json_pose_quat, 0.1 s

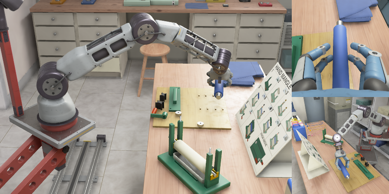R 979 -396 127, 60 30 -74, 47 -88 2, 50, tips 19 -33 146, 18 34 147, -18 27 146, -18 -28 147. Base. Camera -551 -1165 947, 68 55 -47, 63 -78 -1
{"arm": {"position": [0.979, -0.396, 0.127], "rotation": [0.076, -0.905, -0.228, -0.350], "gripper": 0.050, "thumb": [0.019, -0.033, 0.146], "index": [0.018, 0.034, 0.147], "middle": [-0.018, 0.027, 0.146], "ring": [-0.018, -0.028, 0.147]}, "base": [0.000, 0.000, 0.000]}

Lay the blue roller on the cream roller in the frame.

{"arm": {"position": [0.968, -0.400, 0.180], "rotation": [0.052, -0.911, -0.172, -0.373], "gripper": 0.051, "middle": [-0.018, 0.009, 0.141], "ring": [-0.018, -0.010, 0.141]}}
